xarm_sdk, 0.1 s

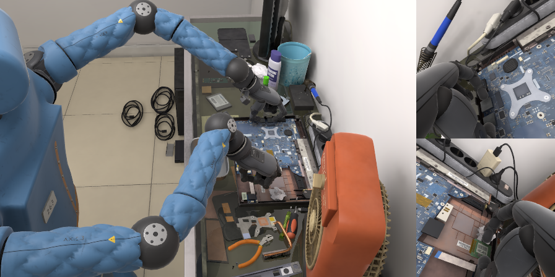R 657 61 49, -1 0 -100, 98 -18 -1, 9, tips 17 27 108, 25 62 109, 6 44 63, -13 42 56. L 725 344 13, 0 0 -100, -99 -15 0, 21, tips 17 -20 109, 26 -70 110, 6 -45 64, -14 -43 56. Camera 500 -556 823, 3 71 -70, 100 -4 0
right.set_servo_cartesian([656.8, 61.5, 48.7, -179.4, 0.1, 79.4])
right.set_gripper_position(81)
right.move_thumb(17.1, 27.4, 108.2)
right.move_index(25.3, 62.1, 109.0)
right.move_middle(5.6, 43.9, 63.4)
right.move_ring(-13.5, 42.0, 56.3)
left.set_servo_cartesian([724.7, 344.0, 12.6, -179.8, 0.0, -81.2])
left.set_gripper_position(189)
left.move_thumb(16.8, -19.7, 108.7)
left.move_index(26.1, -70.3, 110.0)
left.move_middle(5.6, -44.7, 63.5)
left.move_ring(-13.6, -43.1, 56.1)

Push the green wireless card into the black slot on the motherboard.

right.set_servo_cartesian([675.8, 80.9, 32.6, -179.9, -0.2, 79.6])
right.set_gripper_position(0)
right.move_thumb(19.3, 40.4, 102.5)
right.move_index(24.3, 50.0, 102.8)
right.move_middle(5.6, 44.0, 63.3)
right.move_ring(-13.3, 41.6, 57.0)
left.set_servo_cartesian([724.6, 344.2, 13.1, -179.9, 0.0, -81.2])
left.set_gripper_position(53)
left.move_thumb(21.1, -39.7, 100.7)
left.move_index(24.1, -50.8, 100.3)
left.move_middle(5.6, -44.8, 63.5)
left.move_ring(-13.5, -43.1, 56.0)
